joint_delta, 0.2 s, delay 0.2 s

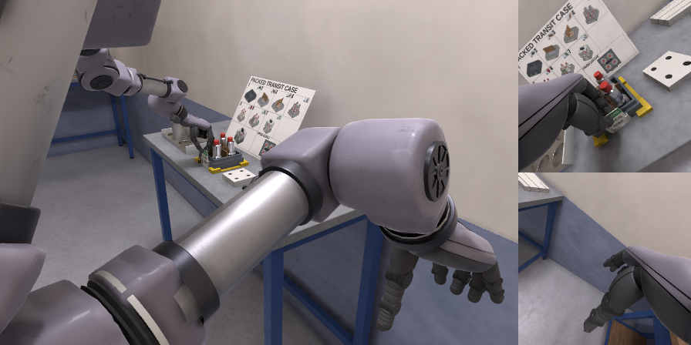R joints -38 21 141 6 -65 18, 283 -312 196, 0 0 -100, 100 0 0, 96, tips 15 -12 123, 26 105 124, 5 106 125, -16 106 122, -40 102 103. L joints 7 47 54 83 -40 -50, 436 646 69, 10 -2 -99, -99 6 -10, 4, tips 15 -36 124, 21 -56 126, 5 -55 125, -12 -43 56, -28 -41 51. Torso joints 660. Base. Camera -48 -494 501, 49 78 -40, 85 -53 -1

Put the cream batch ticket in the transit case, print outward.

R500497500500499498500 L472519548491503547502t500499500i500499500m500497500r500500500l500500500 B500500500
